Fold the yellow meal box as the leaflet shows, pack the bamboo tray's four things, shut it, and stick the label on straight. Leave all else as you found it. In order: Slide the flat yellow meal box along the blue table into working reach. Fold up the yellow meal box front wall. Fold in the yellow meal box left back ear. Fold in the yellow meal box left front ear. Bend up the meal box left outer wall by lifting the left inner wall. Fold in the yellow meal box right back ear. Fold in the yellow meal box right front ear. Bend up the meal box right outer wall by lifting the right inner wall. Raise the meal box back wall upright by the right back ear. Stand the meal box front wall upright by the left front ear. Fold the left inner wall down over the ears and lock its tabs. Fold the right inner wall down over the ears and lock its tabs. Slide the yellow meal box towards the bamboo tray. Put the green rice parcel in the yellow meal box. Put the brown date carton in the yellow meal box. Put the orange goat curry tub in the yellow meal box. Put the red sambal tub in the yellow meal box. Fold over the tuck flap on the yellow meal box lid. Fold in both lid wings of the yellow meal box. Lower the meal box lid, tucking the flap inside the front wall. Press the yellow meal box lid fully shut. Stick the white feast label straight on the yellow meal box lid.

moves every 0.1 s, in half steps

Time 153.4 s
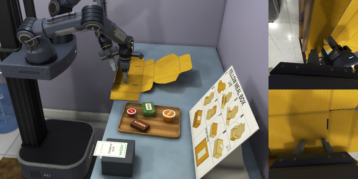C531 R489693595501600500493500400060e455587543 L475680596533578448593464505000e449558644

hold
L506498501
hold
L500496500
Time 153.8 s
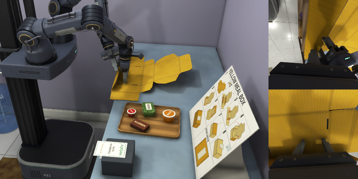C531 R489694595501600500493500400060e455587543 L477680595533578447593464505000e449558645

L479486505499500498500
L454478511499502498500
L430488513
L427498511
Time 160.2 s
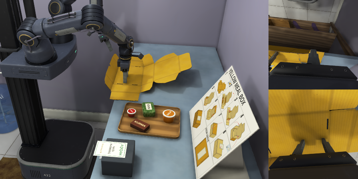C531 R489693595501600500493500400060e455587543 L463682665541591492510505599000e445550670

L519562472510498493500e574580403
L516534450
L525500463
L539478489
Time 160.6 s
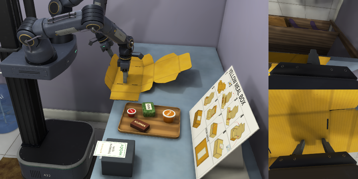C531 R489694595501600500493500400060e455587543 L468690658544590496509500600000e453560654

L548472498
L549474492
L547478479
L541480468
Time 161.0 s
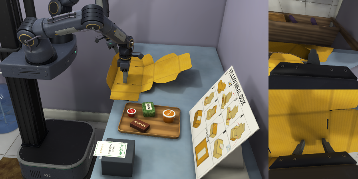C531 R489694595501600500493500400060e455587543 L477685657544590496509500600000e448554655

L529482458
L517484448
L502488444
L492492454
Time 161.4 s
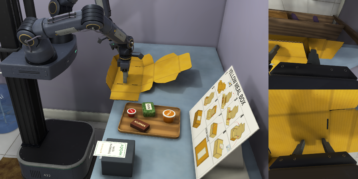C531 R489694595501600500493500400060e455587543 L483682646544590496509500600000e444552646

L495498506
L500506562
L495520582499500496500
L484530578500500490500
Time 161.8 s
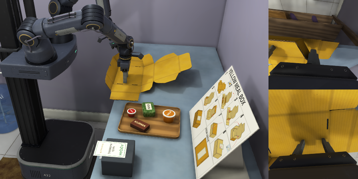C531 R489694595501600500493500400060e455587543 L482683654545589496509500600000e447553654

L468542562500500486500
L460550551497500482500
L463556538498500484500
L473560527498500487500e560602512
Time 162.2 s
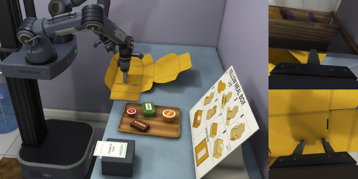C531 R489694595501600500493500400060e455587543 L475694666555584495509500600000e460569663

L488560514500500493500e544592500
L499554506
L501534502
hold
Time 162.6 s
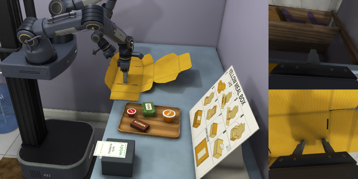C531 R489694595501600500493500400060e455587543 L474705668557582495509500600000e468585663

L499498498
hold
L502498499
L517498500
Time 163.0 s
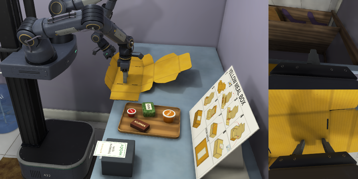C531 R489694595501600500493500400060e455587543 L474706668557582495509500600000e467585663

L533498498
L539498497
L537494496
L523468501
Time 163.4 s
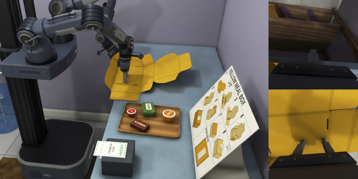C531 R489694595501600500493500400060e455587543 L482705668557582495509500600000e466581663

L506440505
L499428498
L498428487
L499430474
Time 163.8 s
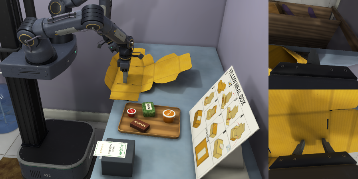C531 R489694595501600500493500400060e455587543 L483691667557582495509500600000e458565664

L496434463
L495442452499500498500
L495450442494502499500e453452465
L495458435490506500500e458460479
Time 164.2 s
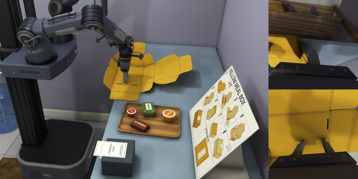C531 R489694595501600500493500400060e455587543 L482679657557582493510502600000e447553658

L495464427488510501500e465468496
L493474424484512502500e479480505
L490486421481512501500e495494506
L490500421481512501500
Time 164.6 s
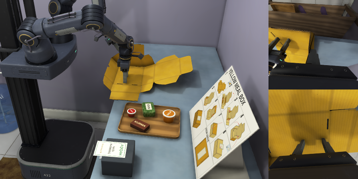C531 R489694595501600500493500400060e455587543 L481673641555581480517513598000e442548657

L491508425481514501500
L496508453
L499500478494504499500
hold
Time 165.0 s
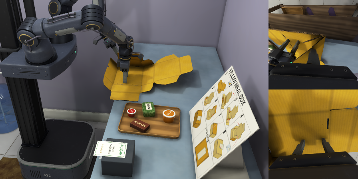C531 R488693595500600501494501400059e454587543 L479675632553580471522520595000e445551657

hold
hold
hold
hold
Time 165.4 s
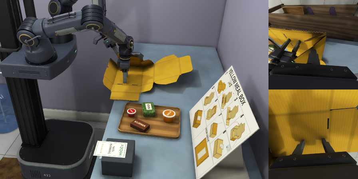C531 R488694595500600500494500400061e455587543 L479675631553579470523521595000e445551658

hold
hold
hold
hold
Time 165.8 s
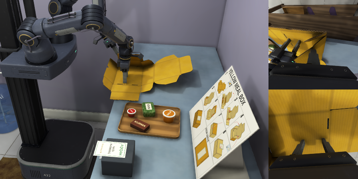C531 R488694595500600500494500400061e455587543 L479675631553579470523521595000e445551658

hold
hold
hold
hold
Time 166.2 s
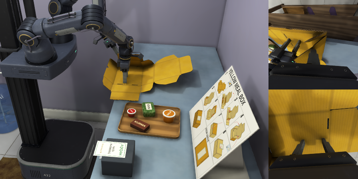C531 R488694595500600500494500400061e455587543 L479675631553579469523521595000e445551658

hold
hold
L500492524506494498500
L500488549513488498500
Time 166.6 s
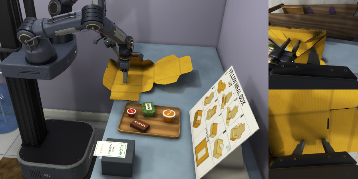C531 R488694595500600500494500400061e455587543 L480674633554579472522519596000e444550657

L493494566519486499500
L487504575519486499500
L483516576519486499500
L478522572521486502500
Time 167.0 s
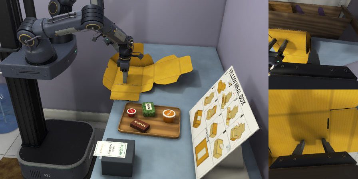C531 R488694595500600500494500400061e455587543 L478675648557581488512506599000e443549655

L480498544515492514500
L480472517507498527500
L478460503503498532500
L476458497503500535540
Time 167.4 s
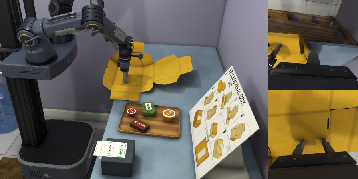C531 R488694595500600500494500400061e455587543 L473671654543590497508500600000e433541656

L478452476502500530540
L484452453502500523540
L509472437502500520540
R497502500 L540496435502500520540
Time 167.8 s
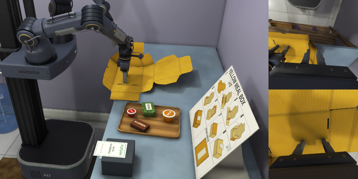C531 R488694595501600500494500400061e455587543 L472662645525597498508500600029e421536651

R497470500 L560506440502500523531
R498438494500500500540 L566510448501500522500
R500450466502500499500 L566516451499500520500
R509484433504502499500 L563526450501500519500
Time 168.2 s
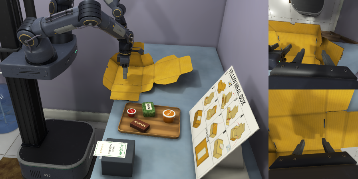C531 R489685592501600500494500400067e451581540 L486665633508600499508500600060e433544642

R538498429513506498500 L554546455500500514500
R568490447523508494500 L538560463501500509500
R583468465529508492500 L521562481
R587446477529508492500e489534454 L505556494
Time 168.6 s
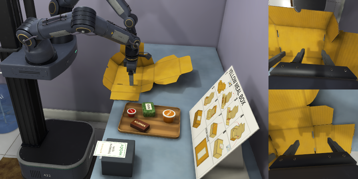C531 R501682579505599516489516402101e447585526 L495676625500600501508499600060e445558635

R586440473527508490500e492536461 L498552501
R584452463527510490500 L498552504497500500500
R570490453526508491500 L498552501
R556518451526508491500 L498550501
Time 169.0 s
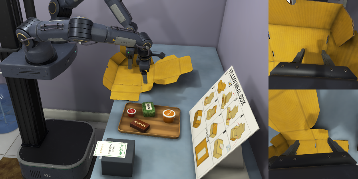C531 R518673573512594533485534407101e445594518 L495687625500600500508500600060e451565634

R530520469517506496500 L498534501
R507506490 L498516501
L498508501
R497498502499500498500 L498508501
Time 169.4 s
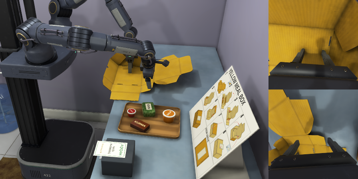C531 R524676567515590541483544412101e445599515 L495693625500600500508500600060e453569633

R500500503 L498510501
L498510501500500500500
hold
hold
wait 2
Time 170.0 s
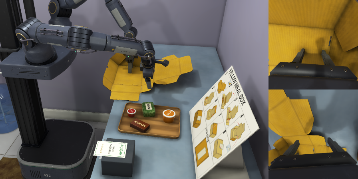C531 R524676567516590541484543411101e445600515 L495693625500600500508500600060e453569633

hold
R500498503
hold
R500498503
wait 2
R500522503
R499544506
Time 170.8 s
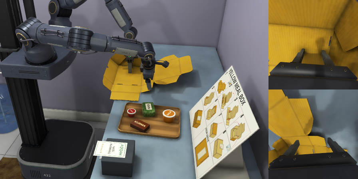C531 R524680567516590541484543411101e445601516 L495693625500600500508500600060e453569633

R497546510
R499534516
R501518522
R500502524
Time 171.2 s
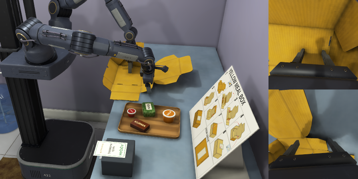C531 R524686571516590541484543411101e447605518 L495693625500600500508500600060e453569633

R493478517
R483460514
R477454523
R477458533
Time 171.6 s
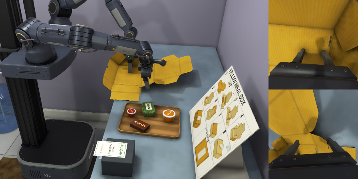C531 R521679574516590541484543411101e446599517 L495693625500600500508500600060e453569633

R480464541
R482468547
R485476548
R484480550
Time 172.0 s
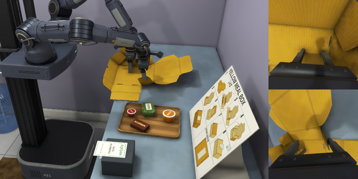C531 R518672584516590541484543411101e446593520 L495693625500600500508500600060e453569633

R486484549
R487482541500500500460e504492512
R480468492500500500460
R465454444503504500460
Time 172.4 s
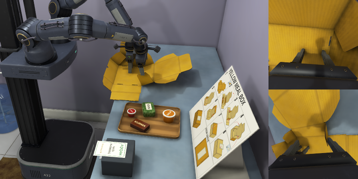C531 R514667586516590541483543411101e446589521 L495693625500600500508500600060e453569633

R441464444506520501500
R418486467508538504460
R414514473509548506460
R424534458507550507460
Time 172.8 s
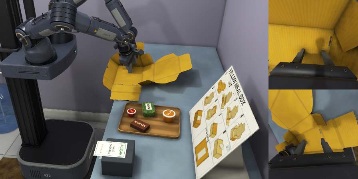C531 R497666578526588540458548423046e432576511 L495693625500600500508500600060e453569633

R430542447506552508460
R433542440505552507461
R442534446503546505500
R446530448501544504500
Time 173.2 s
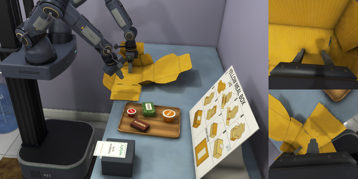C531 R483675565536588532431548446000e425564514 L495693625500600500508500600060e453569633

R447524457499540506500
R448518465501536504500
R454514469500536503500e520460591
R452512470497536502500
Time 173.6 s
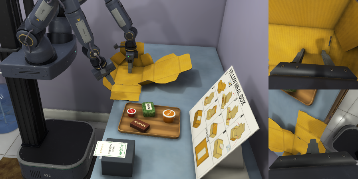C531 R473679558541589522417546468000e427553532 L495693625500600500508500600060e453569633

R440518484495542503500
R425524502495550503500
R430538515494552502500
R446556524493548500500
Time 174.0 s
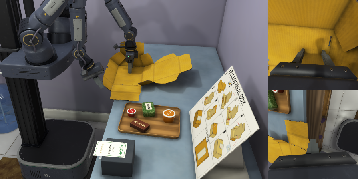C531 R460684558544590506410544494000e437553557 L495693625500600500508500600060e453569633

R472556537493534500500
R499540554
R522508541
R533476511
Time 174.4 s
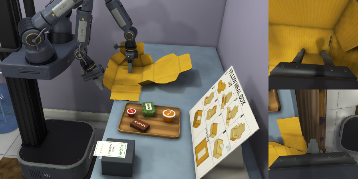C531 R460691567544590496410544506000e444563577 L495693625500600500508500600060e453569633

R543464494
R549466497
R550472508
R548476522
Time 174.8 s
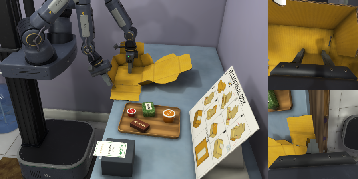C531 R469685567544590497410544506000e438555575 L495693625500600500508500600060e453569633

R538478537
R524480547
R507482554
R491486556
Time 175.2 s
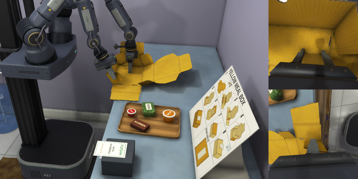C531 R474681578544590497410544506000e433552584 L495693625500600500508500600060e453569633

R490496514
R498506452
R496520419500500497500e543514413
R485534420500500493500e550530418
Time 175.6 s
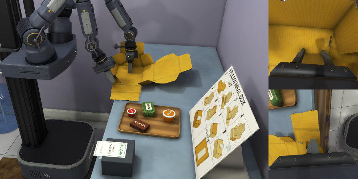C531 R473682570545589497411545506000e435553577 L495693625500600500508500600060e453569633

R472546436499500488500
R458556451500500483500
R458560466500500483500
R468562476498500487500
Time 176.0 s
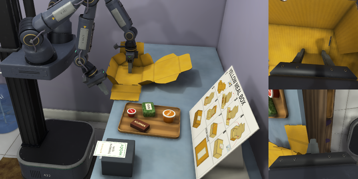C531 R466694559554584496416554506000e449568568 L495693625500600500508500600060e453569633

R482562486499502491500
R495560493
R502540499
R500516500
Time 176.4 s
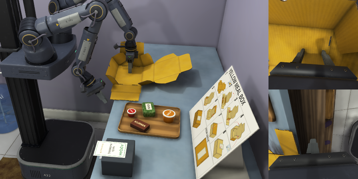C531 R464707557557582496418557506000e457585567 L495693625500600500508500600060e453569633

hold
hold
R516496498
R533492494500498500500
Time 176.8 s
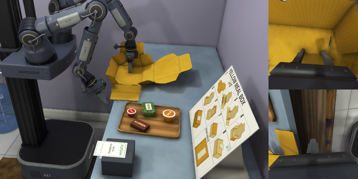C531 R465707556557582496418557506000e457585567 L495693625500600500508500600060e453569633

R537492493
R533488494
R521464495
R507440495
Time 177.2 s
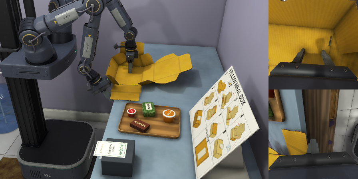C531 R472701555557582496418557506000e454578566 L495693625500600500508500600060e453569633

R501430504
R504428512
R507432524
R508438536
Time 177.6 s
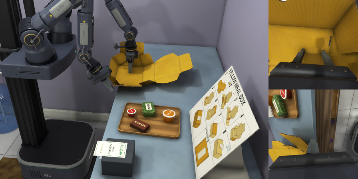C531 R473687557557582496418557506000e444561567 L495693624500600500507500600060e453569633

R506446547502498499500
R506450557503498498500
R506460564506494498500
R507468571512492499500
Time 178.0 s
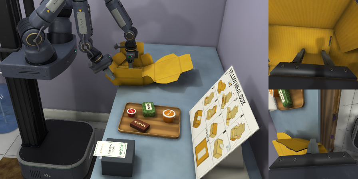C531 R474676570557582500418557505000e434551574 L495693624501600500507500600060e453569633

R507476576516490498500
R505484580518486497500
R504496581520486498500
R503506574519486499500e523516477
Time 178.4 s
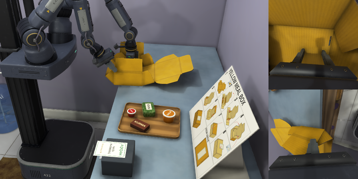C531 R476674586558580516418557506000e432549573 L495693625500600500507500600060e453569633

R501508546512492499500
R499502520506496498500
R500498507
hold
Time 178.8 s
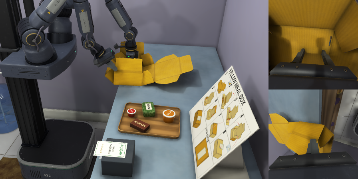C531 R476675590557579521418558506000e435551571 L495693625500600500508500600060e453569633

hold
hold
R498498501 L493510500
R494498502 L488510501 B503501500
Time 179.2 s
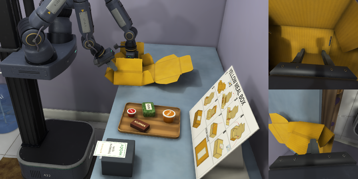C531 R476675590557579521418558506000e435551570 L495693625501600500508500600060e453569633

R487500499 L480510499 B506501500
R484500499 L477510499 B509502500
R483500497 L477510499 B509502500
R487500499 L480510499 B507501500
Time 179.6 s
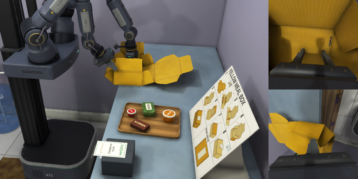C531 R476675591557579521418557506000e438550571 L495693625500600500508500600060e456568633

R494500499 B504500500
hold
hold
R498500501500500500500 L498500501
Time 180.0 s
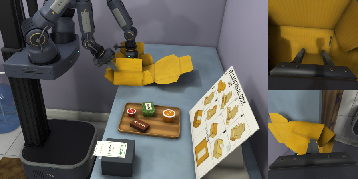C531 R476675590557579522418557506000e439550571 L495693625500600500508500600060e456567633

hold
R499498498
R498496480494504499500
R496492453486510500500
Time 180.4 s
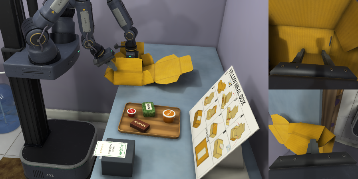C531 R475674588557580518418558505000e438549571 L495693625500600500508500600060e456567633

R491496435481514501500
R481504428481514501500
R473514431481514501500
R472520436481514501500
